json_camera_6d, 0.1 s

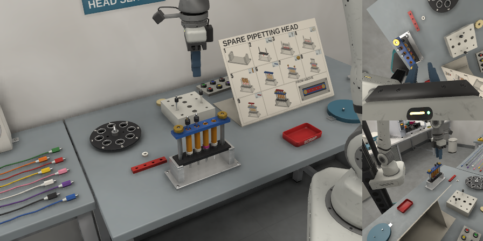R 40 -136 940, 6 85 53, -6 -53 85, 27. Base. Camera 665, -6 -85 -52
{"arm": {"position": [0.040, -0.136, 0.940], "rotation": [-0.996, 0.085, -0.023, -0.064, -0.527, 0.847], "gripper": 0.027}, "base": [0.000, 0.000, 0.000]}

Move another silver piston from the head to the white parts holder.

{"arm": {"position": [0.036, -0.088, 0.909], "rotation": [-0.943, 0.216, -0.253, -0.328, -0.480, 0.814], "gripper": 0.027}, "base": [0.000, 0.000, 0.000]}
